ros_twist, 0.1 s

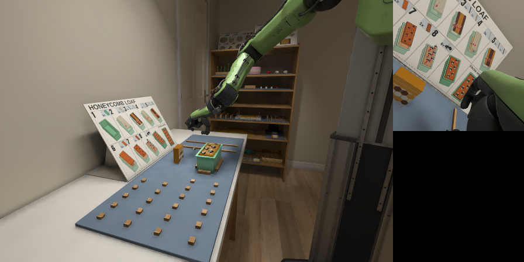R 225 -561 115, -14 -24 -96, 37 -91 18, 21, tips 17 22 106, 17 72 107, 7 43 74, -10 40 66. Base. Camera 761 38 330, -64 -73 -25, -75 66 -1

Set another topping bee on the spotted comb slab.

twist: {linear: {x: -0.051, y: -0.159, z: -0.125}, angular: {x: 0.31, y: 0.13, z: 0.61}}
gripper: {position: 0.021}
thumb: {thumb_x: 0.000, thumb_y: 0.000, thumb_z: 0.000}
index: {index_x: 0.000, index_y: 0.000, index_z: 0.000}
middle: {middle_x: 0.000, middle_y: 0.000, middle_z: 0.000}
ring: {ring_x: 0.000, ring_y: 0.000, ring_z: 0.000}
cmd_vel: {linear: {x: 0.000, y: 0.000}, angular: {z: 0.00}}
